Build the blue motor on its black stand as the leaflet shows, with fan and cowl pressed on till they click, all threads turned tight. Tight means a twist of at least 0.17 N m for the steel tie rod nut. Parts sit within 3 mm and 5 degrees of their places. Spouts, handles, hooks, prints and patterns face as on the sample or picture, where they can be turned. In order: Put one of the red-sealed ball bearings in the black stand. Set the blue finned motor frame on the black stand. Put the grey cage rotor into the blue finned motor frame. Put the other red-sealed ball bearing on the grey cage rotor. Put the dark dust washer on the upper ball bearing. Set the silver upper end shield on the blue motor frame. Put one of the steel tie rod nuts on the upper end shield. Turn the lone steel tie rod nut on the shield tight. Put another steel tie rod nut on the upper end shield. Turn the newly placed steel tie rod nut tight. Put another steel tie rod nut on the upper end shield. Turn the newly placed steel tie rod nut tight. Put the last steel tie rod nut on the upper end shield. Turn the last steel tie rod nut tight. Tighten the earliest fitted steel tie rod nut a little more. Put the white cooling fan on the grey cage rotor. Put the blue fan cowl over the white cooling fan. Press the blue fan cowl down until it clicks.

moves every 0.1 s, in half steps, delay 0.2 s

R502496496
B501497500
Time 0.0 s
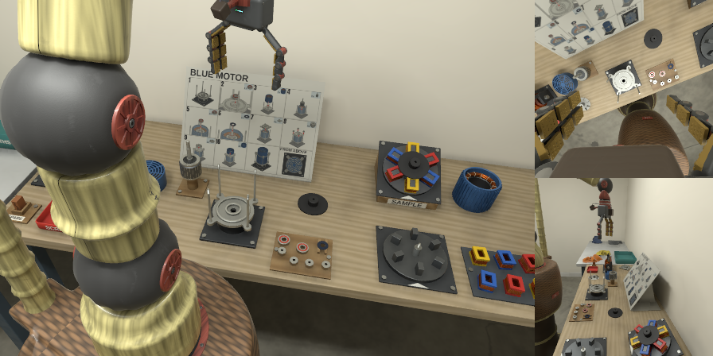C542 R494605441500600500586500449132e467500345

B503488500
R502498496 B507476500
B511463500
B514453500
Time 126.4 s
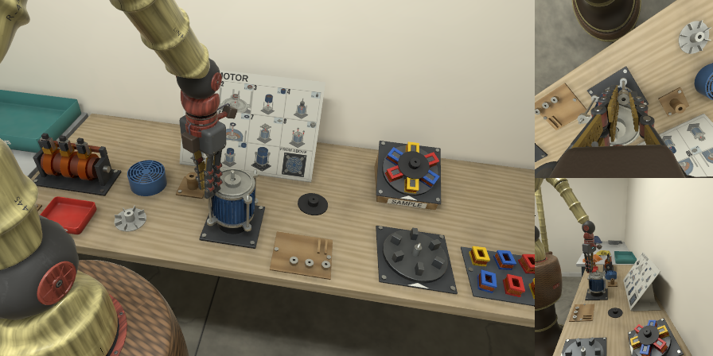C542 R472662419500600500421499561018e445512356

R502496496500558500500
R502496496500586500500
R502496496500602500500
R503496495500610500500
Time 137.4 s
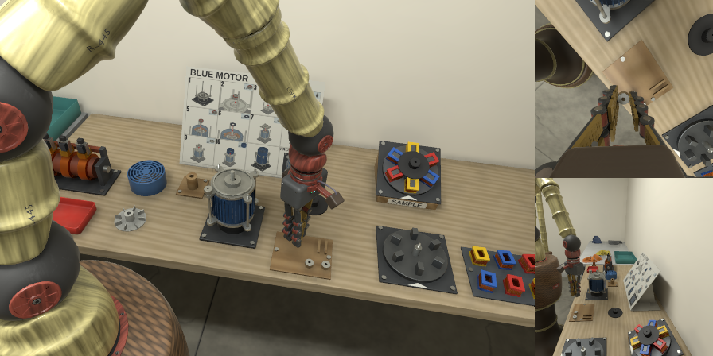C542 R525670397500600501560499580019e471519353

R462412559498426499500
R451432578499426502500
R444458592499426502500
R442478600501426503500
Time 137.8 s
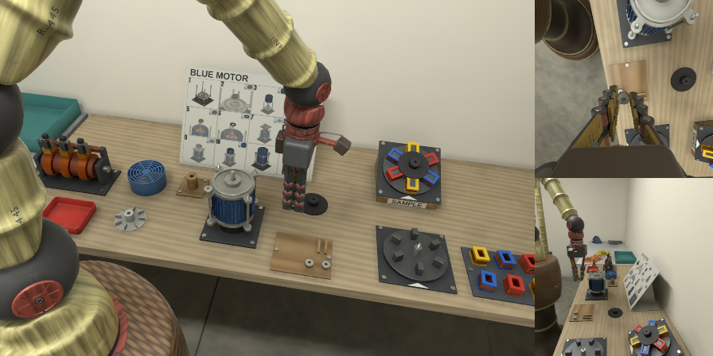C542 R519651405501600500513500599019e461512351

R437492600502426501500
R439498597502426501500
R444506588502432501500
R453518575502442501500
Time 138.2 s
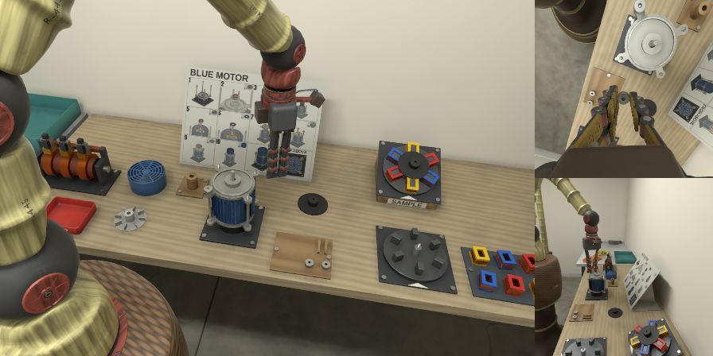C542 R508647426501600499462501592019e457514359

R470534548502458501500
R486542522502474501500
R497538505
R501524498
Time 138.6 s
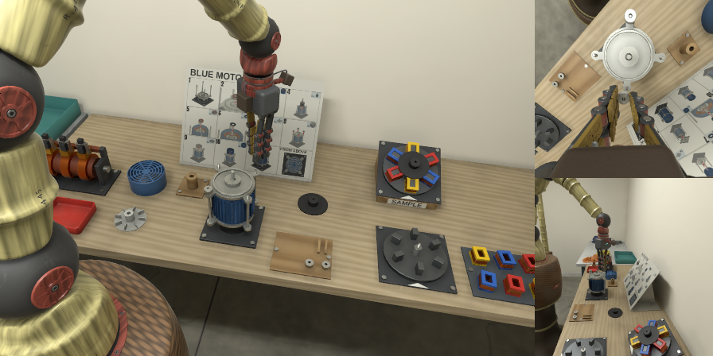C542 R500650439501600499433501574019e457517366

R500510496502500501500
hold
hold
hold
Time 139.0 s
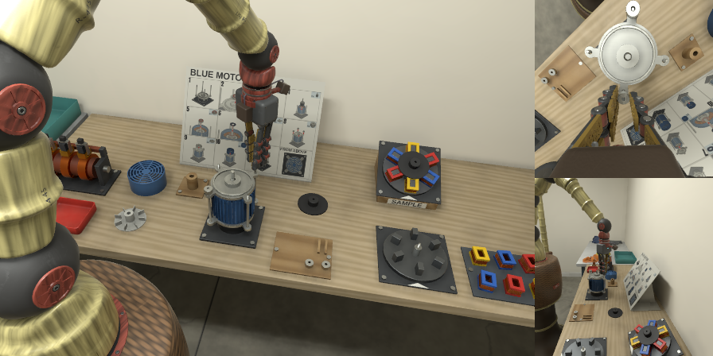C542 R499657439500600500429500571019e459519369

R501498498
hold
R504498497
hold
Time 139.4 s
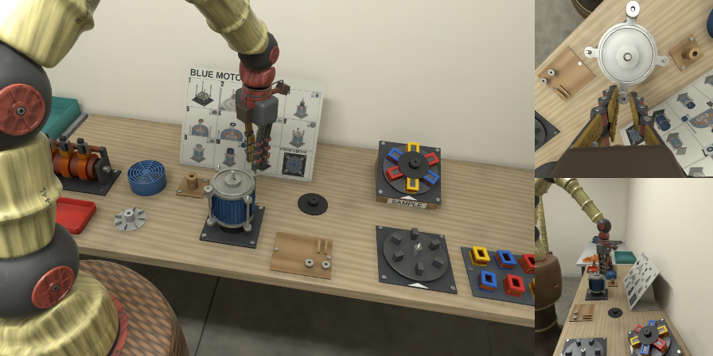C542 R499657439500600500429500571019e459519369

hold
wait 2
R498500495
R498504495
R498506495
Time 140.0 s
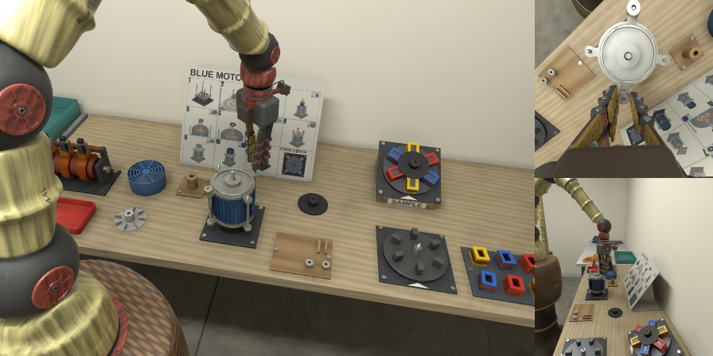C542 R500657439500600500429500571019e459519369

R499506497
R499508497
R501508498
R502508496
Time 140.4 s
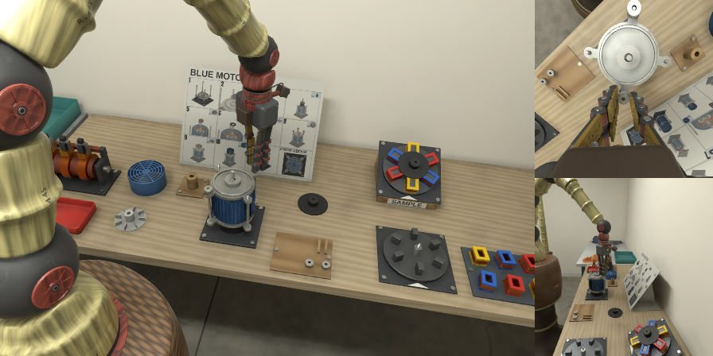C542 R499659439500600500429500571019e459520370

R502506496
R500506496
R499504497
R500502496
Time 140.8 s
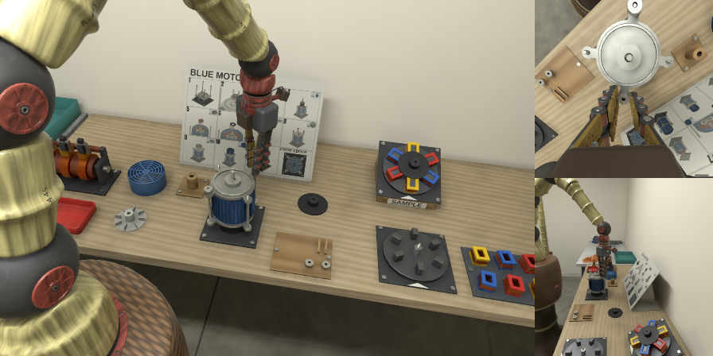C542 R499661439500600500429500571019e460521371

hold
hold
R500502496500530500500
R500502496500564500500
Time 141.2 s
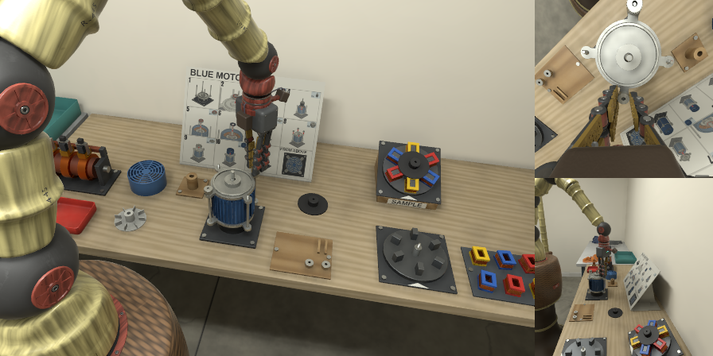C542 R499661439500600500429500571019e460521371

R500502496500594500500
R500502496499610502500
R500502496499618502500
R500502496499620502500
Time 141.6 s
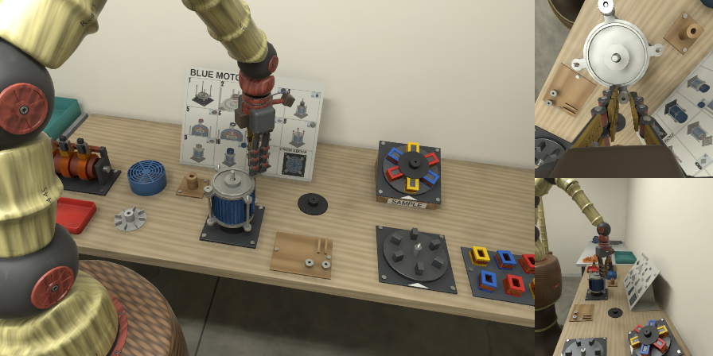C542 R499661439500600501460500592019e460521371

R500502496500620500500
R499502493500620500500
R499502493500620500500
R498502495499620502500
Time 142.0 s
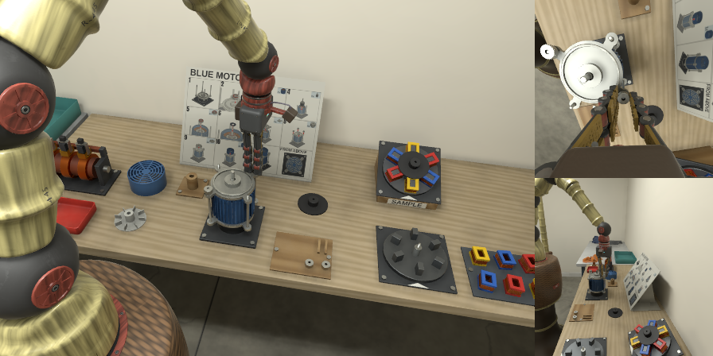C542 R499661439500600500549499587019e460521371

R498502495499620502500
R498502495501620503500
R498502495501620503500
R498502495501620503500
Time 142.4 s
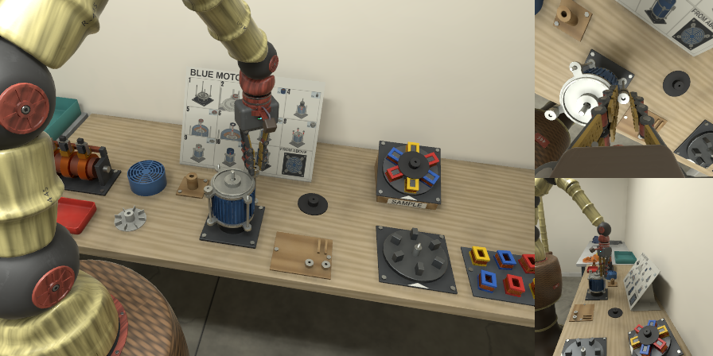C542 R500661439501600500598499522018e460521371

R498502495499620502500
R497502496499620502500
R497502496499620502500
R497502496500620500500
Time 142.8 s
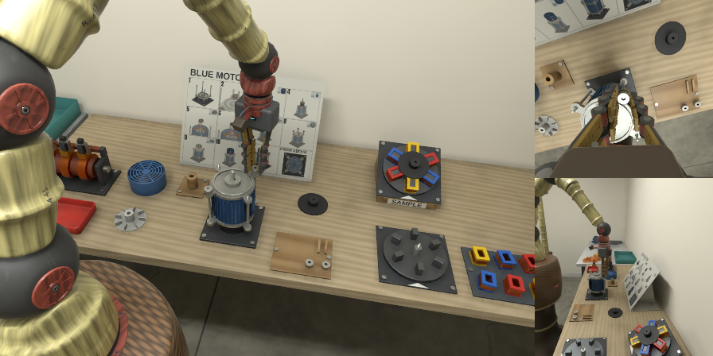C542 R500661439500600501587500451018e460521371

R497502496502620501500
R497502496502620501500
R496502498501620503500
R498502499499618502500
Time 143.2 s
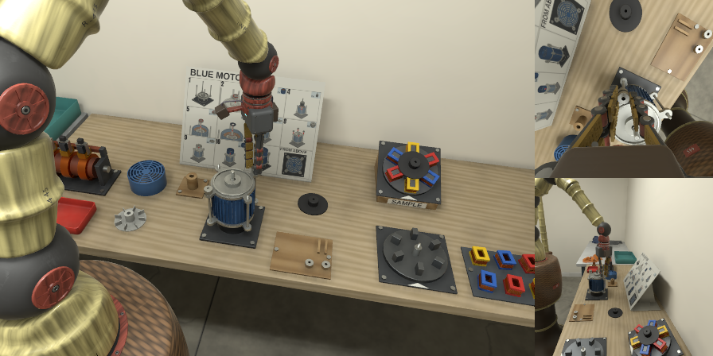C542 R500661439500600500513500401018e460521371

R498500499500606500500
R498500499500586500510
R498500499502552501507
hold
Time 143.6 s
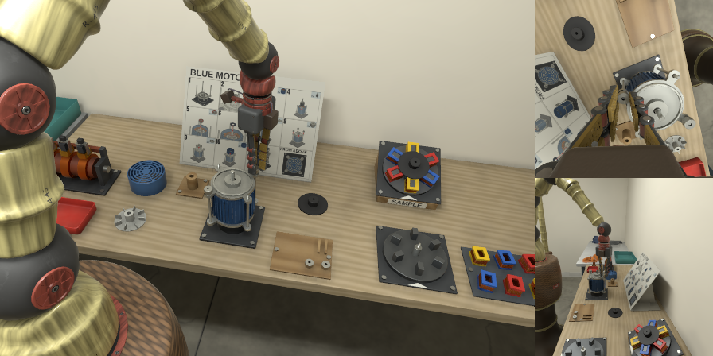C542 R500661439500600500440500420018e460521372

hold
hold
hold
R500498496500496500500
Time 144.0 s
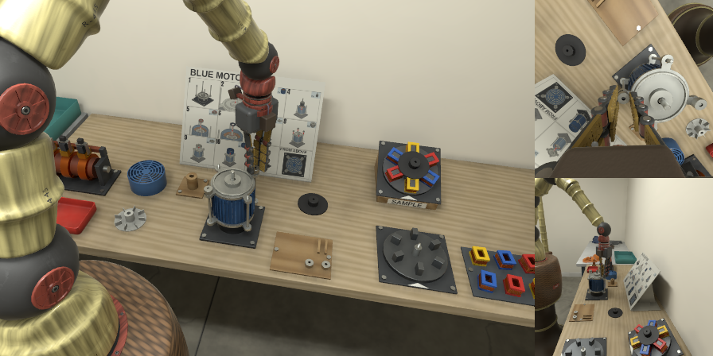C542 R499662439500600500428500430022e460522372

R500496496500470500500
R500496496500438500500
R501496498501408498500
R501496498501392498500
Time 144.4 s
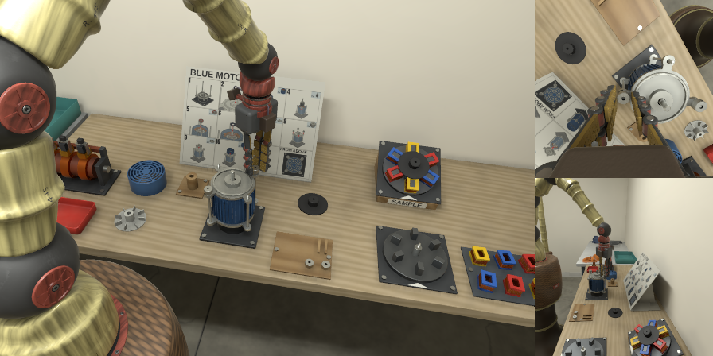C542 R499662439500600500439500421026e460521372

R501496498500384500500
R500496496500382500500
R502498496500380500500
R500498496500380500500
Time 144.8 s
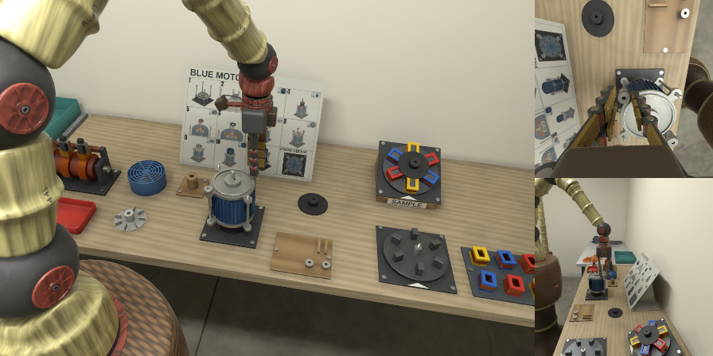C542 R499662439500600500509500400026e460521371

R501496498500382500500
R501496498500382500500
R501496498500382500500
R499496497500380500500
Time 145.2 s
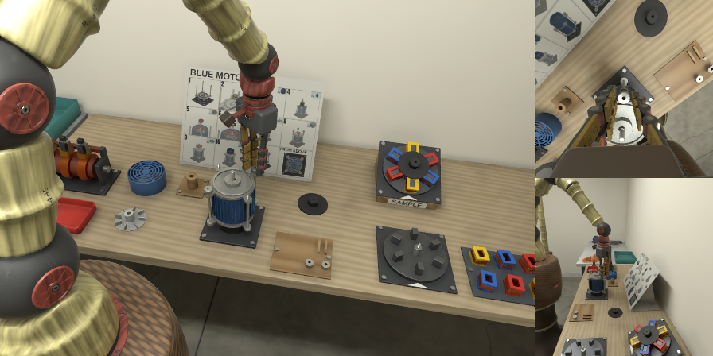C542 R499662439500600500580500440026e460521371

R499496497501380498500
R500496496501382498500
R500496496500382500500
R501496498500382500500
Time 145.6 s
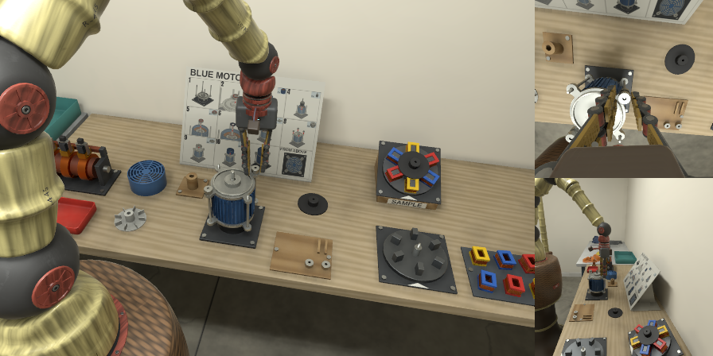C542 R499662439500600500598500520026e460521371

R501498498500382500500
R501498498501382498500
R501496498501382498500
R499496497500380500500
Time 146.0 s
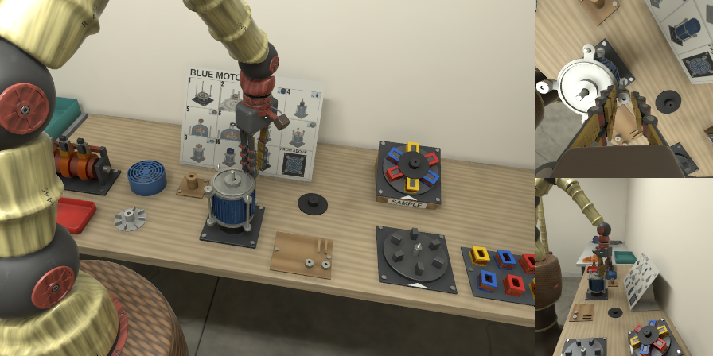C542 R499662439500600500552500585026e460521371

R500496496500380500500
R502496496500384500500
R502496496500398500500
R499496497500416500500
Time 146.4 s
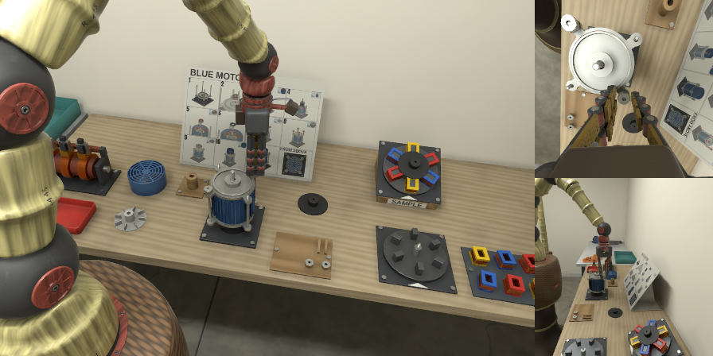C542 R499662439500600500471500596026e460521371

R499498497500450500500
R499496497500480500500
hold
R501496498502500501489
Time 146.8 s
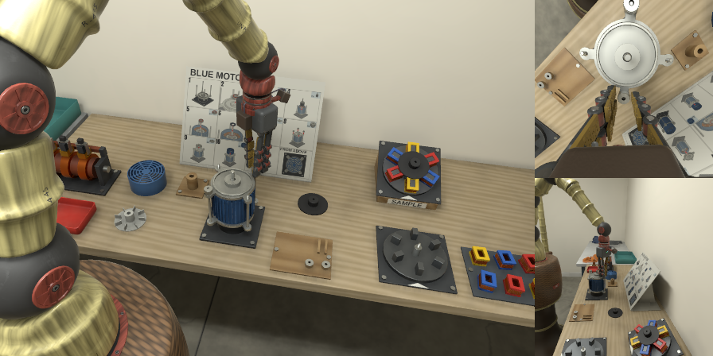C542 R499661439500600500430500571026e460521371

hold
hold
hold
hold
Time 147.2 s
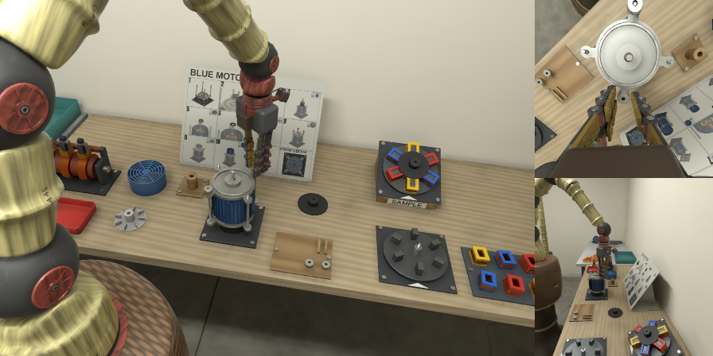C542 R499661439500600500429499570025e460521371

hold
hold
hold
R500498496500506500500
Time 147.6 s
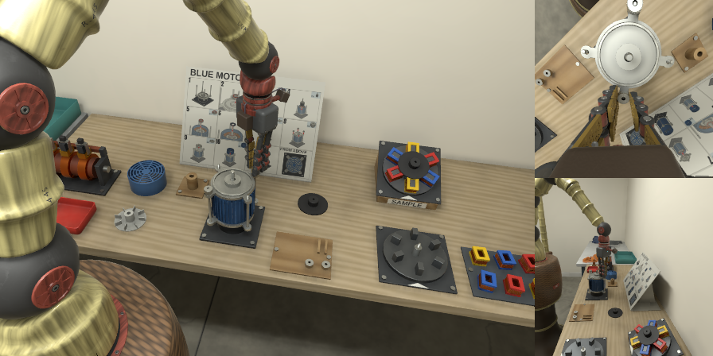C542 R499661439500600500429499570019e460521371

R500498496500532500500
R500498496500562500500
R500498496500590500500
R500498496500608500500
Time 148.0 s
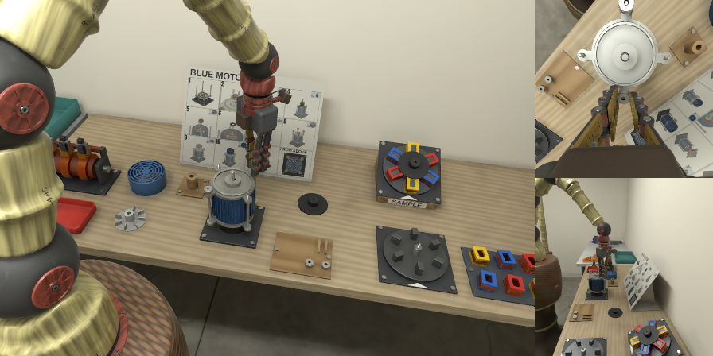C542 R499661439500600500445499584018e460521371

R500498496500616500500
R500498496499618502500
R500498496499620502500
R500498496499620502500
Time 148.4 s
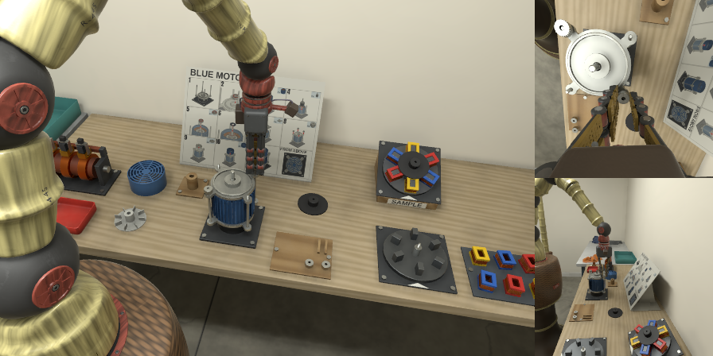C542 R499661439500600500520499598018e460521371

R500498496500618500500
R498498495500618500500
R498498495499618502500
R498498495501620503500
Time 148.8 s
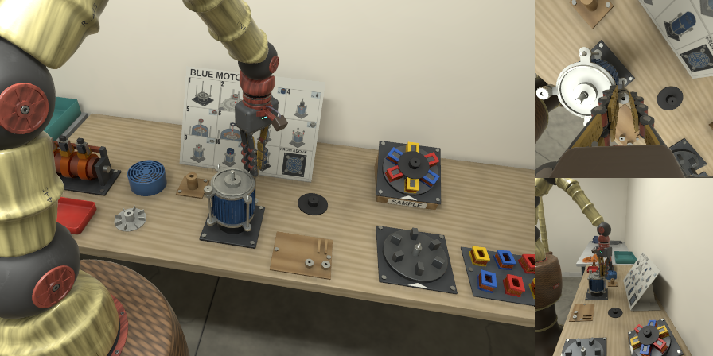C542 R500661439501600500586499551018e460521371

R497498496501620503500
R497498496500620500500
R497498496499618502500
R497498496499618502500
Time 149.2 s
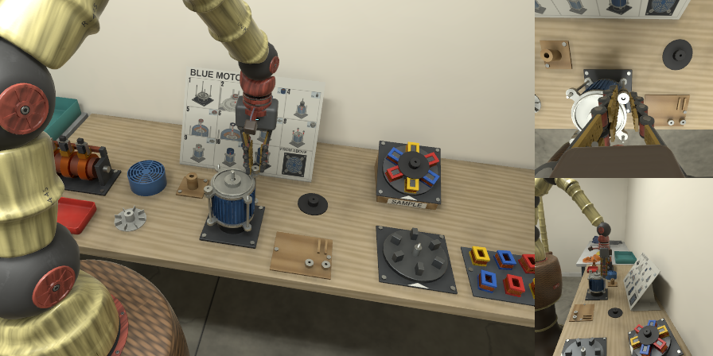C542 R500662439501600500595500470018e460521371

R497498496501618503500
R497498496502618501500
R499498497502620501500
R498498499500620500500
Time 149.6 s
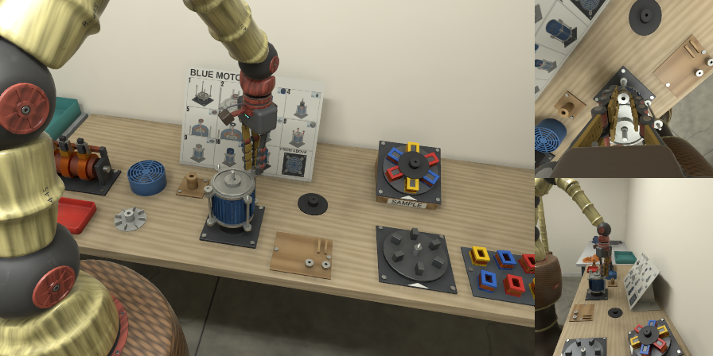C542 R500662439500600500542500409018e460521371

R498498499501618503500
R498498499502616501500
R498498499502604501500
R498498499500584500510
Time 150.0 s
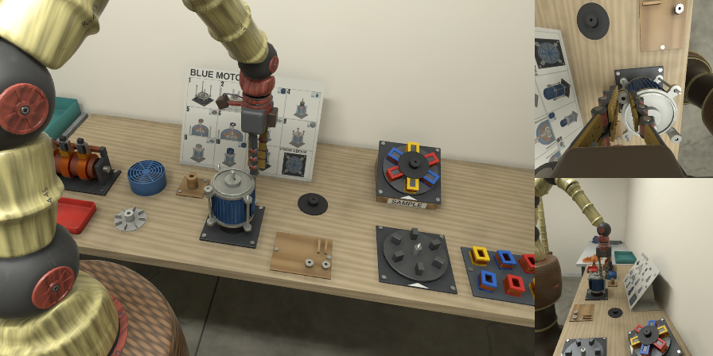C542 R500662439500600500461500408018e460521371

R499498497500550500507
R501496498500520500500
hold
hold
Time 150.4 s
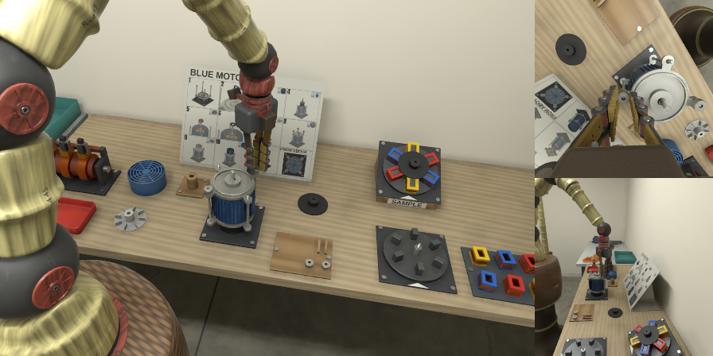C542 R499662439500600500428500430020e460521371

R499498497
hold
hold
hold
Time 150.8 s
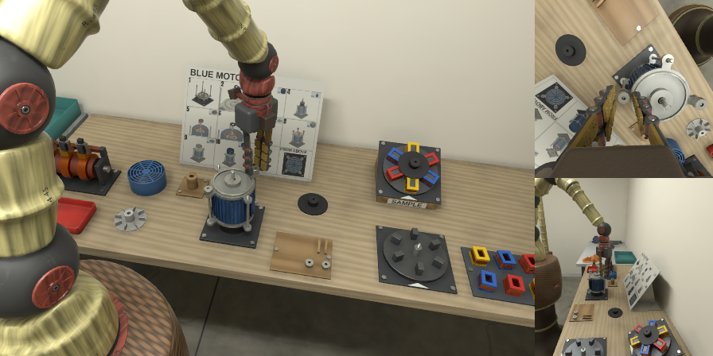C542 R499662439500600500428500430029e460522371

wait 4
R500496496
hold
hold
hold
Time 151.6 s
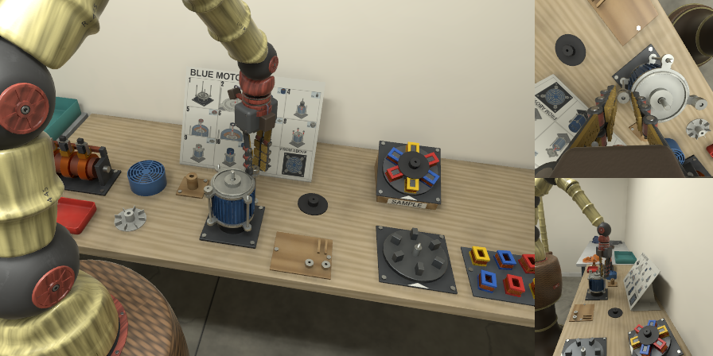C542 R499662439500600500428500430026e460521371

R501496498502470501500
R501496498502436501500
R502496496500406500500
R500496496500390500500
R499496497500384500500
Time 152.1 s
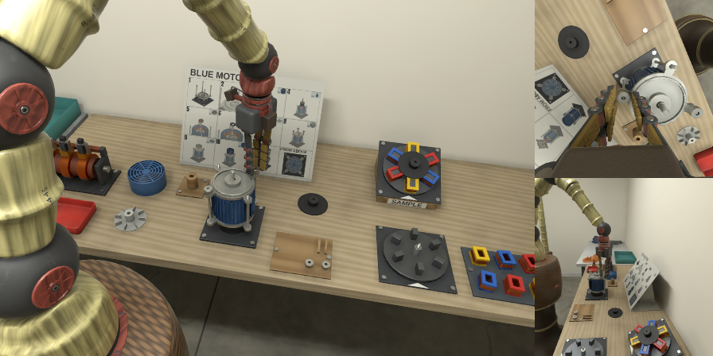C542 R499662439500600500451500413026e460521371

R499496497501382498500
R501498498501382498500
R501498498500380500500
R502498496500382500500
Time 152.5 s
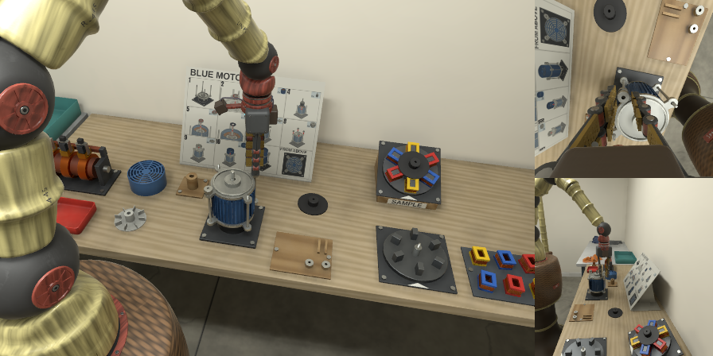C542 R499661439500600500530500405026e460521371

R502496496500382500500
R500496496500382500500
R499496497500380500500
R501498498501380498500
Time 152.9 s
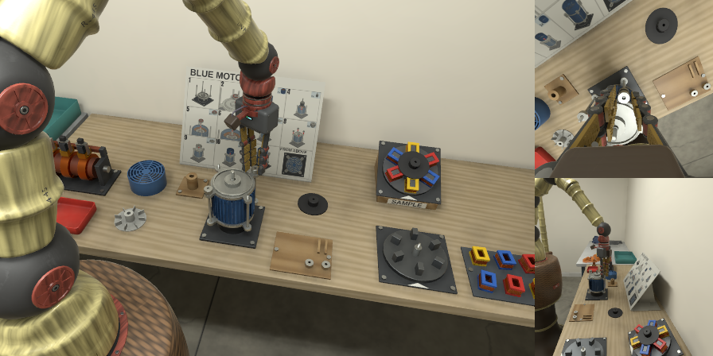C542 R499662439500600500586500449026e460521371

R501498498501382498500
R499496497500382500500
R499496497500382500500
R501496498500382500500
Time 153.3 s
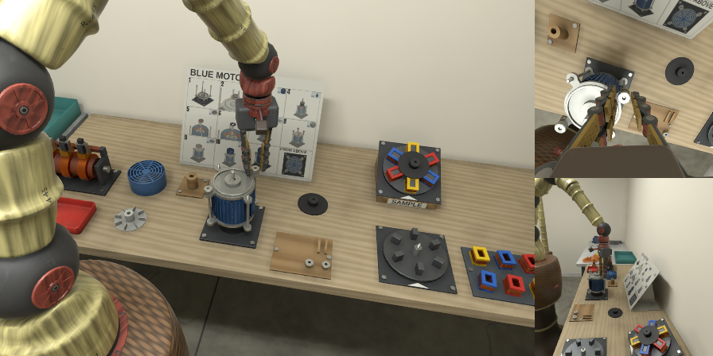C542 R499662439500600500592500539026e460521371

R502498496501382498500
R502496496501380498500
R500496496500380500500
R499496497500382500500
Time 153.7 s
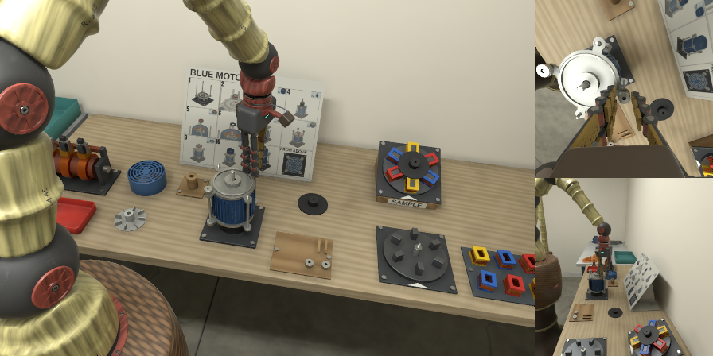C542 R499662439500600500533500594026e460521371

R501498498500384500500
R501498498500396500500
R499496497500416500500
R499496497500450500500
